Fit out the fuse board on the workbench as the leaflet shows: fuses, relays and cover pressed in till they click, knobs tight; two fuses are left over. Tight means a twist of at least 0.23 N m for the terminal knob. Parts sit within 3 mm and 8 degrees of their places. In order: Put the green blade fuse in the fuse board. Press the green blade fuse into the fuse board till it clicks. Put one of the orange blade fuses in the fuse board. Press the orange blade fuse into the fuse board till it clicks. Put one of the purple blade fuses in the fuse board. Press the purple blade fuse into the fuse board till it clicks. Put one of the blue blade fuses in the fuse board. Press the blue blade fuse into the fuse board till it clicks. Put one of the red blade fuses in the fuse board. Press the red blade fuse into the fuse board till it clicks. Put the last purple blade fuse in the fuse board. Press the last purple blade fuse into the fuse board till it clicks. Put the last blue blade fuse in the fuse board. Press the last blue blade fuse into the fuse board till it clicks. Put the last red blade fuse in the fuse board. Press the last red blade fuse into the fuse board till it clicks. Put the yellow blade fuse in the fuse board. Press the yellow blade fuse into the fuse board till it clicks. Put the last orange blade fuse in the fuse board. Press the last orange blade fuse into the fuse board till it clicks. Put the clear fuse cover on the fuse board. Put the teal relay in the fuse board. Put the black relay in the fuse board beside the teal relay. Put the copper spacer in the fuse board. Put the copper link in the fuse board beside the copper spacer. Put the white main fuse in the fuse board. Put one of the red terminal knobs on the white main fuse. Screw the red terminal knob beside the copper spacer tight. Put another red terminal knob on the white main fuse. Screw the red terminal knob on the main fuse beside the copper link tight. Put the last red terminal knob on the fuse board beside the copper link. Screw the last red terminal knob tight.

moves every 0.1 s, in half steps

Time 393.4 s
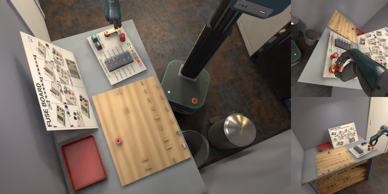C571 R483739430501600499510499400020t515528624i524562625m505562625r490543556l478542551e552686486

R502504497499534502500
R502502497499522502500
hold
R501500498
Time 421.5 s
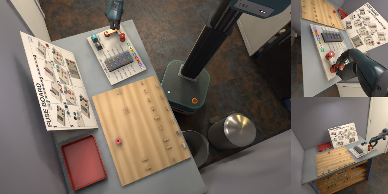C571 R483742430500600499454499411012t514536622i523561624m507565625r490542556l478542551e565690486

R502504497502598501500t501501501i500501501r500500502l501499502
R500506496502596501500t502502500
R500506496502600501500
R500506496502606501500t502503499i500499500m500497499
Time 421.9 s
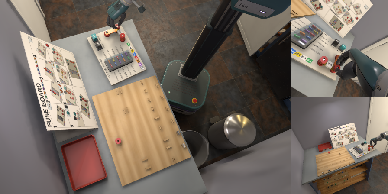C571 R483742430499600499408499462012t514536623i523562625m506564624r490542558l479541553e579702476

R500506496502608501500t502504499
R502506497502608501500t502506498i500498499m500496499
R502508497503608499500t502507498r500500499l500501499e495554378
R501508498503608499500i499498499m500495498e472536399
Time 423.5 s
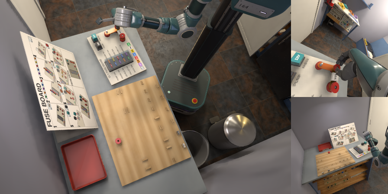C571 R483743430499600502477498597016t514535622i523566625m506567624r490541561l478540555e569722417

R504508500498460499500t501482502i501512501m500509501
R505508498499416497500t501481503i500505501r500499503l500500502
R506502501500394500500i500501500m500501500e565496617
R505498503499388502500t500499500r500500502l500500502
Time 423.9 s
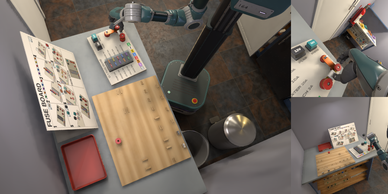C571 R483744430499600502427498568043t515516625i524574626m506574625r490540565l478539557e578722431

R503498502497388501500t500503500l500500502
R502498501497388501500e524450649
R501498498497388501500t500502500
R503498499497388501500
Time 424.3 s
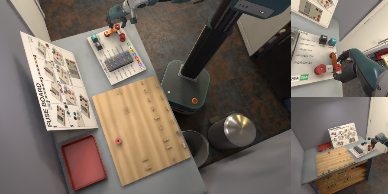C571 R483744430499600501400499494039t515520625i524573626m506574625r490541566l478539559e584713461

R503498499497388501500
R504498500497388501500
R504498500497392498500e419384604
R503498499497396498500
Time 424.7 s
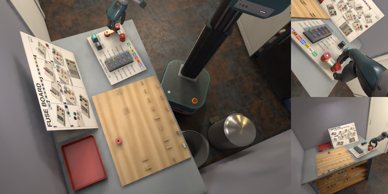C571 R484744430500600500434500425039t515520625i524573626m506574625r490541566l478539559e572690488

R499498497496398500500e416448524
R499496497496396500500e428510478
R500496496496392500500e421526461
R500496496496390500500
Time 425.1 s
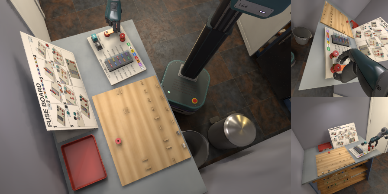C571 R483743430500600498503498400039t515520625i524574626m506574625r490541566l478539559e556686487

R499496497498388499500
R500498500499388497500
R500498500499388497500
R499496497498390499500e399458455
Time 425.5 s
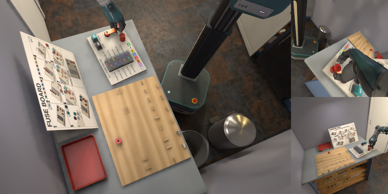C571 R483744429501600498574498433039t515520625i524574626m506574625r490541566l478539559e534680481

R499496497500390500500e406448454
R501498498501390498500
R500498500501422498500
R501498498501466498500
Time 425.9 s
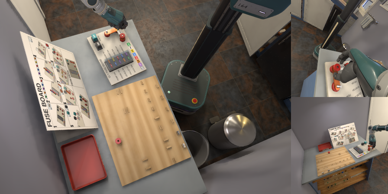C571 R483744429502600500600498491039t515520625i524574626m506574625r490541566l478539559e519672473

hold
R503498502500500500500
hold
R503500499t500501500i500498500m500499500
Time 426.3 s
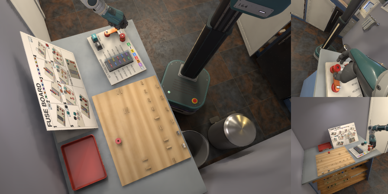C571 R483743429502600500600498492039t515520625i524573626m506574625r490541566l478539559e519671472

R504500497500504500500t500507500i500493500m500493500
R504500497500508500500t500512500i500489500m500489500
R503500499500508500500t500505499i500498499m500498499r500500499
R503500499500508500500t500509498i499495499m500496499r500500497l501500498
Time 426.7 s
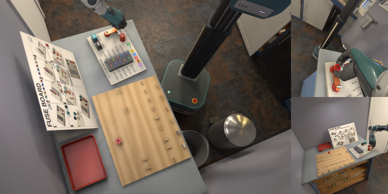C571 R483744429502600500599498488025t515527624i524566625m506567625r490541566l478539559e519672473

R504498500500510500500t501514496i499495498m500495498
R504498500500510500500r500500497l501501497
R504498500502510501500t502514496i499494498m500495498r499500497
R505498498502510501500l500500498
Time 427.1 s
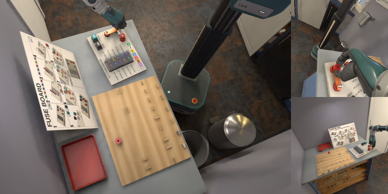C571 R483744429502600500598498480021t514529624i523564625m506564624r490541562l479540556e520673473

R505498498499536502500i499495499r500500497l500500498
R505500498499574502500l500500498e545522530
R506498501502598501500r500501497l500501498
R507498499502606501500
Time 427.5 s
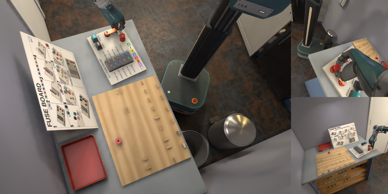C571 R483743429501600499574498433021t514528624i523564625m506564624r490541559l479541553e529676479

R505500498502606501500r500501497l500501498
R505498498500606500500
R505500496502606501500e605550517
R505500496502608501500r499501499l500501499
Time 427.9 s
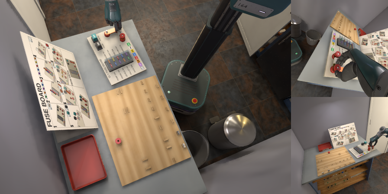C571 R483743430501600499506499400021t513529624i523564625m506564624r490542557l478541551e549685486

R505500496501608503500e605544501
R505502496501606503500
R503502495502602501500
R502502497502598501500t505513497r500501500
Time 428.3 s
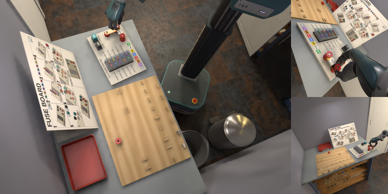C571 R483743430500600499437499422020t513529624i523564625m506565624r490542556l478542551e570693485

R502502497502598501500
R501502494501602503500
R501500494502606501500
R500500496502608501500e534588357
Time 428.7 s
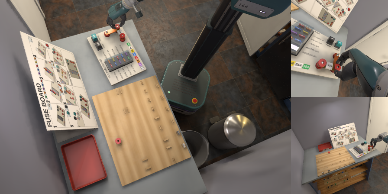C571 R483744430499600499401499484020t515530624i523565625m506565624r490543556l478542551e583707469

R500502496502608501500i499493498e513574354
R502502497503608499500e486550387
R500500496503606499500e463536402
R499500497504606500500
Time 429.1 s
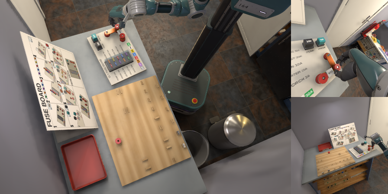C571 R483744430499600500418499557020t516530624i523565625m506565624r490543556l478542551e582719444

R499500497504608500500e444524379
R499500497503608499500
R501500498502588501500e443502393
R501500498502546501500
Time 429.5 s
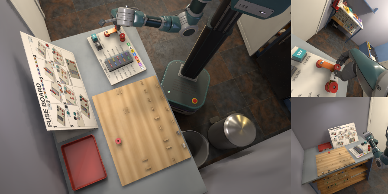C571 R483744430499600501471499596020t515530624i523565625m506565624r490543556l478542551e571722420

hold
R503500499501502498500
hold
R501500498
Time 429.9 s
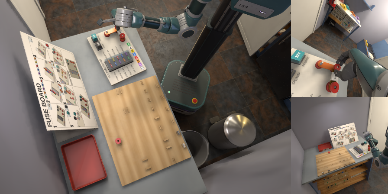C571 R483744430500600502473498596020t516530624i523565625m506565624r490543556l478542551e570722418

R501500498500502500500t501507498i500496499m500497499
R503500499500504500500t500501500i500499500m500499500
R502500501500506500500t500499500i500501500m500501500
R500500500500508500500t500498500i500502500m500502500
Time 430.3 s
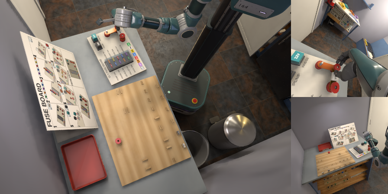C571 R483745430500600502477498597024t515528624i524566625m506567625r490543556l478542551e569722416

R501498498499488502500t500498500i500502500m500502500
R502498501499446502500t501498500i500503500m500503500
R505498503500412500500t500494500i500505500m500506500r500499502l500499501
R505498503500402500500t500494500i500505500m500506500r500498506l501498505e557492612
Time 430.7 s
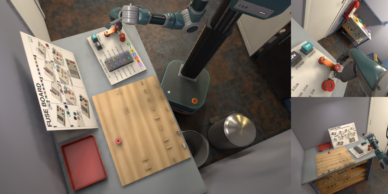C571 R483744430500600502438498579033t515524624i524571625m506572625r490542557l478542552e576722426

R503498502497400501500m500503500r500499504l501497505
R502500501497398501500r500497504l500499504
R502500501497398501500r500498504l500500503
R503498499497398501500e507440644
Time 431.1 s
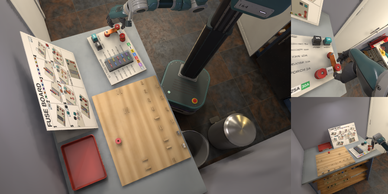C571 R483744430499600501401499517037t515521624i524573625m506574625r490539564l478540557e584717451

R502496501497398501500
R502498501498398499500r500501501l501500501
R503500499498398499500r500501501
R503500499496400500500r500501501e432394606
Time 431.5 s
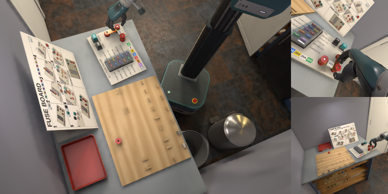C571 R484744430499600501416500446038t515521624i524573625m506573625r490540565l479540559e578698480

R502498501496400500500l500499501e421402580
R500496500496400500500e418432541
R499496497498398499500e429494492
R500496496496398500500e428518469
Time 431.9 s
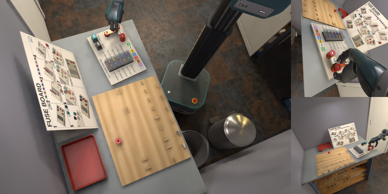C571 R483744430500600499472499404038t515521624i524573625m506573625r490540566l478539559e563686490

R500494496496416500500
R499494497498454499500
hold
hold
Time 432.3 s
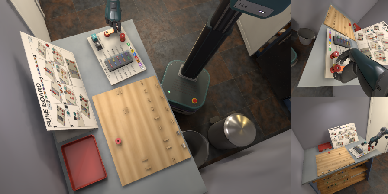C571 R483743430500600498501498400038t515521624i524573625m506573625r490540566l478539559e554686487

hold
R499500497500504500500t500505500i500495500m500496500
R499500497500508500500t500510500i500490500m500490500
R501498498500510500500t500507500i500492500m500492500
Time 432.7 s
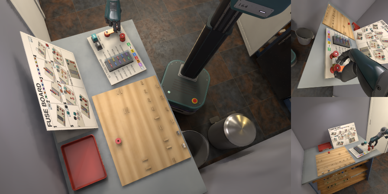C571 R483743430500600498497498400025t515527624i524566625m506567625r490540566l478539559e554686487

R501498498500510500500i499498500m500499500
R501500498502510501500t501508498i499499499m500500499r500500497l501501498
R502500497502510501500t501512496i499497498m500497498
R502498497500510500500t501509497i500497499m500497499r500500497l501500497
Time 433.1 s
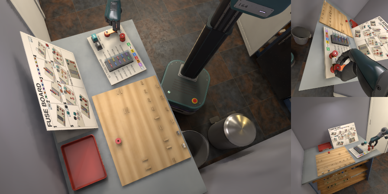C571 R483743430500600499490499401021t515530623i523564624m506566624r490540563l479540557e556687487

R500498496500516500500t501510497i500495499m500495499r500500497l500500498
R500502496502548501500t500504500i500498500m500498500l500500498
R502504497502584501500t500502500r500500497l500500498e574530495
R504506497502604501500t500503499r500501498l500501498
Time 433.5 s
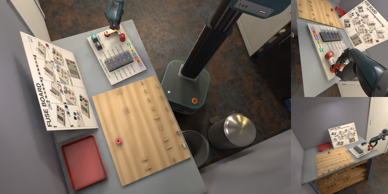C571 R483743430500600499450499413017t514531623i523563624m506565624r490540560l479540555e565689487

R502506497502610501500t501504499m500499500l500501499e585564454
R500506496502610501500r500501500
R500506496502610501500e567596388
R499504497502610501500
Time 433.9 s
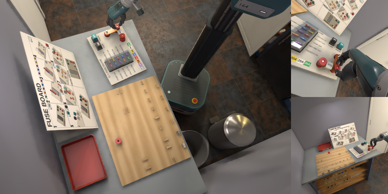C571 R483743430499600499403499474017t514532623i523563624m506565624r490541560l478541554e581705473

R499504497502610501500
R499506497503610499500e501560372
R501506498503610499500r500500501l501499501e480546381
R501504498504610500500
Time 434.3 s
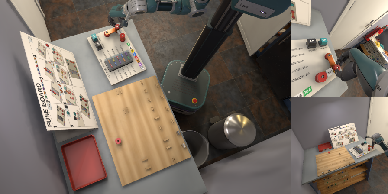C571 R483744430498600500413499550017t514532623i523563624m506564624r490541560l479540555e583718446

R501504498504610500500
R501504498503608499500e440514375
R501504498503600499500i500499500e435502383
R503504499503566499500
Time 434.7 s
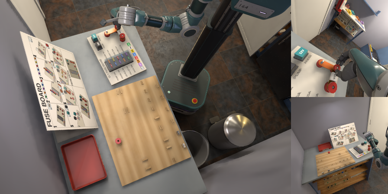C571 R483744430499600501468498595017t513532623i523563624m507565625r490541561l479540555e572722419

hold
hold
hold
R503504499501504498500t502502500i499500500
